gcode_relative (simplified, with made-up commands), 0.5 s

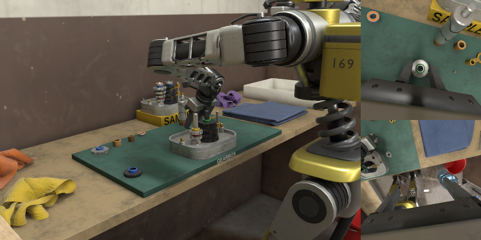R 280 -270 1139, 0 0 -100, 0 -100 0, 110. L 503 -24 849, 50 0 -87, 0 -100 0, 40. Base. Camera -356 856 1228, 69 -66 -28, -70 -72 -3

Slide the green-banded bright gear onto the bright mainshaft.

T2 G91 G1 X0.0 Y0.1 Z-4.0
